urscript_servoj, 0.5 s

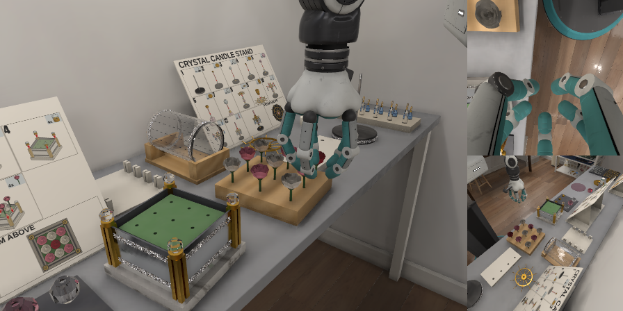R joints -40 32 135 0 13 -75, 329 229 186, 0 0 -100, -44 90 0, 34, tips 0 -25 147, 24 -8 147, 15 20 147, -15 20 146, -24 -8 146. Torso joints 880. Base. Camera 242 738 431, 38 -83 -41, -91 -40 -3
servoj([-0.7033, 0.5658, 2.3500, -0.0078, 0.2245, -1.3115])
rq_move(200)
set_thumb([0.000, -0.025, 0.147])
set_index([0.024, -0.008, 0.147])
set_middle([0.015, 0.020, 0.147])
set_ring([-0.015, 0.020, 0.146])
set_little([-0.024, -0.008, 0.146])
set_torso([0.880])
set_base([0.000, 0.000, 0.0000])

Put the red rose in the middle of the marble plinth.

servoj([-0.3652, 0.5426, 2.4623, 0.0044, 0.1373, -1.9320])
rq_move(168)
set_thumb([0.000, -0.035, 0.147])
set_index([0.033, -0.011, 0.147])
set_middle([0.021, 0.029, 0.147])
set_ring([-0.020, 0.028, 0.146])
set_little([-0.034, -0.011, 0.146])
